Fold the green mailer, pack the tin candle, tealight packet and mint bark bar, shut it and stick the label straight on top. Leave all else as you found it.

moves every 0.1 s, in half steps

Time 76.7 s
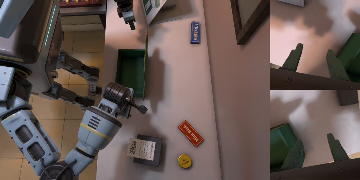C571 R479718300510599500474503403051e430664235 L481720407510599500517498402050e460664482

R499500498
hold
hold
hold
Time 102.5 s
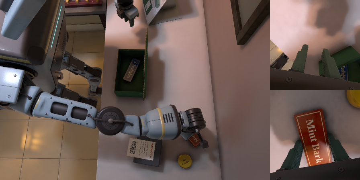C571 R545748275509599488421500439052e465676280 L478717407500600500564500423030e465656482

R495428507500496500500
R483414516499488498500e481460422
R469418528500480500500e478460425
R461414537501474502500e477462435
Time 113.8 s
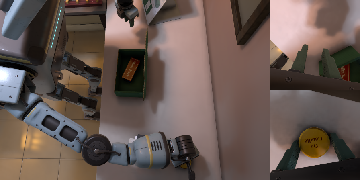C571 R536748245510597476409500458064e454676256 L478717407500600500564500423030e465656482

hold
R500500500500500500497
hold
R500500500500500500497
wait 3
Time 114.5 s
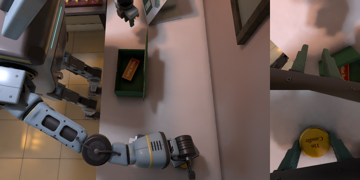C571 R536748245510597476409500458059e454676256 L478717407500600500564500423030e465656482

R499466503500498500500
R498428508500494500500e488462465
R493406524502482499500
R482406543502470499500
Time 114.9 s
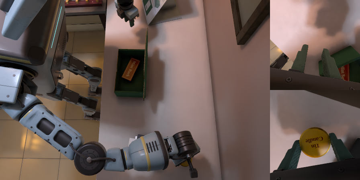C571 R534732249513597478414500449059e452670250 L478717407500600500564500423030e465656482

R470410555500464500500
R458418561501460502500
R443430567501460502500e461470457
R431442566500460500500e459472458
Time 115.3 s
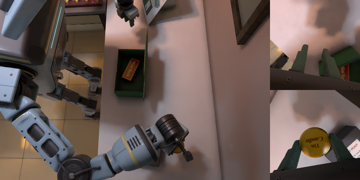C571 R523715262520596482433500426059e444663239 L478717407500600500564500423030e465656482

R422454567501462502500
R416464568501464502500
R414468569501464502500
R413474570501464502500
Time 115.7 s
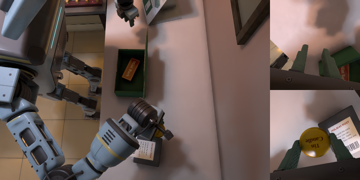C571 R505707277523596488456499410059e435660232 L478717407500600500564500423030e465656482

R413480571503466501500e475490484
R412486572503468501500e483490489
R414494576501472502500
R421504581501474502500
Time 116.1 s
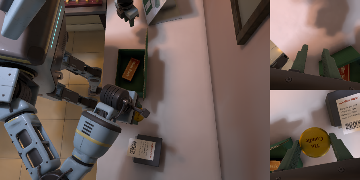C571 R485705293525597494478500403059e431658230 L478717407500600500564500423030e465656482

R439514589501478502500
R456524596501482502500
R478534598501488502500e569522556
R498538598502492499500
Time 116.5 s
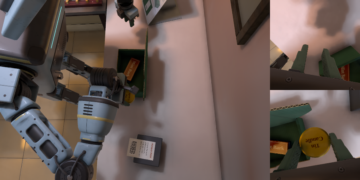C571 R478711314526597497490500401059e442663238 L478717407500600500564500423030e465656482

R511540596
R519542594
R522544592
R521540586e545524580
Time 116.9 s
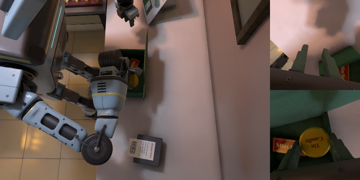C571 R481721335526597497491500400059e456670256 L478717407500600500564500423030e465656482

R512524552
R504508516
hold
hold
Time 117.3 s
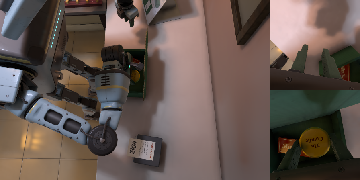C571 R482723339526597498490500400059e460672263 L478717407500600500564500423030e465656482

R513538500
R523578501
R519590501
R509582500500498500500e490534507
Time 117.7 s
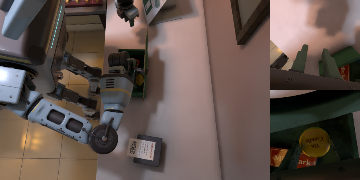C571 R486738339526597498491500400059e458679264 L478717407500600500564500423030e465656482

R502566499
R500546500
R500522500
R500506500
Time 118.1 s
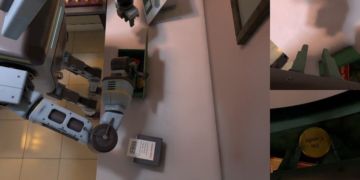C571 R487747339526597498491500400059e456683265 L478717407500600500564500423030e465656482

hold
hold
R500500500500500500508
hold
hold
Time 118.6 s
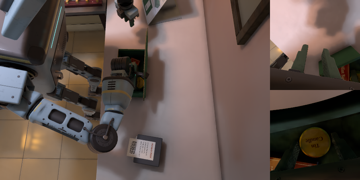C571 R487747339526597498491500400067e456684265 L478717407500600500564500423030e465656482

hold
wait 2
R500488500
R500466500
R497446499
